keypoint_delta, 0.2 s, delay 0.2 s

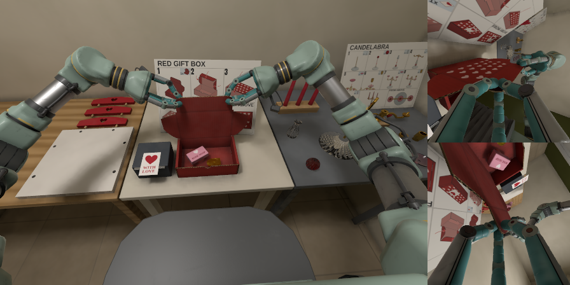R 51 322 467, -87 50 -1, -41 -74 -53, 3, tips 0 -9 147, 11 6 147, -6 3 147. L -114 323 456, 86 50 10, 38 -76 53, 3, tips 0 7 148, 7 -4 148, -12 -7 147. Base. Camera 561, 0 76 66, 100 0 0

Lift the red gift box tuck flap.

R501500497502504507497495496t500518490i476486485m520489484 L501501495497502500500496507t500485490i483510487m520511488
